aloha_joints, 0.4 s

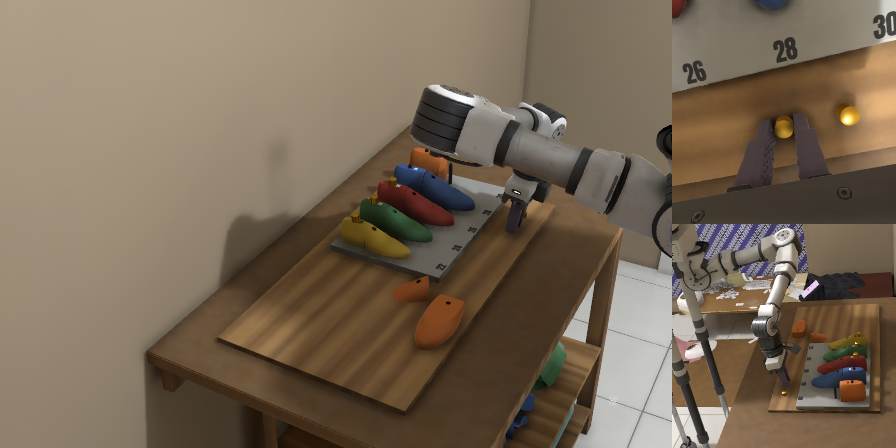R joints -7 104 110 117 96 69 -107, 569 -318 28, 17 -1 -99, -6 -100 0, 19. Torso joints 632. Base. Camera 199 1065 928, 41 -74 -54, -89 -46 -4
[-0.125, 1.822, 1.913, 2.047, 1.668, 1.202, -1.865, 0.17, 0.632, 0.000, 0.000, 0.000]

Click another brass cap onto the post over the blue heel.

[-0.132, 1.837, 1.891, 2.050, 1.644, 1.213, -1.855, 0.06, 0.632, 0.000, 0.000, 0.000]
